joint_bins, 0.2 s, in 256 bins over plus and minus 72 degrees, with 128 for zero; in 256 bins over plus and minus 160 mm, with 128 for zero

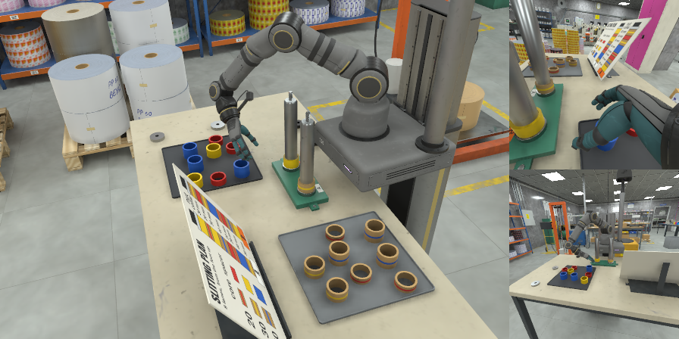R joints 32 54 -10 87 43 85 -102, 375 -129 867, -50 37 -78, 61 80 0, 64, tips 13 0 105, 18 78 106, 4 77 105. Torso joints 571. Base. Camera 740 984 1646, -25 -77 -59, -93 35 -5

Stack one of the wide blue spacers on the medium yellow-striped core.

129 137 130 108 130 135 138 203 128 128 128 128 128 128 128 128 128 128 128 128 128
